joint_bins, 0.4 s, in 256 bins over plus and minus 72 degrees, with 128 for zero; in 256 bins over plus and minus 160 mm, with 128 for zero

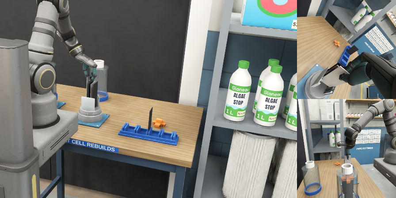R joints 16 16 29 115 -45 72 132, 414 -39 192, 1 0 -100, -10 -99 0, 0, tips 13 33 104, 19 42 105, 5 44 105. Torso joints 583. Base. Camera -861 -577 657, 91 19 -37, 24 -97 8

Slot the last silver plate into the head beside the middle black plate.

129 125 128 129 129 128 124 8 127 118 130 129 135 130 129 133 129 128 128 128 128
